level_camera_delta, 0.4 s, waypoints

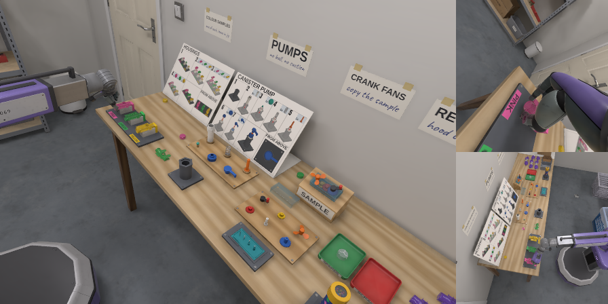R -485 694 1138, 24 95 20, -65 0 76, 11, tips 15 26 122, 16 68 123, 7 34 83, -8 30 75, -17 31 66. Base. Camera 745, 6 63 78, 100 -10 0

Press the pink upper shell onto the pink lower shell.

R501481502500500500496t500505500i499499500m499502504r499501503l500501504 B499500500
